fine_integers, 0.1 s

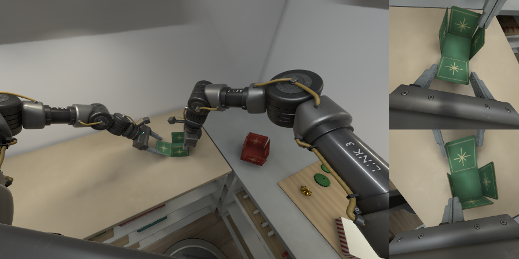R 524 112 880, -6 25 -97, 98 21 0, 0. L 540 248 843, 14 -65 -75, -98 -21 0, 78. Base. Camera 129 12 1422, 68 10 -73, 14 -99 0
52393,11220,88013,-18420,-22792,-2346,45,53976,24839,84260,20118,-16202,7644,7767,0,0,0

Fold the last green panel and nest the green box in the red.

52377,11250,87911,-18394,-22795,-2344,13,54527,22587,86590,20087,-16142,7668,6603,-1,0,1
